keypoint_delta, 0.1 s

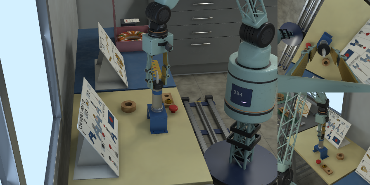R 73 910 1669, 0 100 0, -86 0 -52, 65. Base. Camera 1993, -1 50 87, 100 2 0

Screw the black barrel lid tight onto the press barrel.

R500500500480500522520500477 B500500500
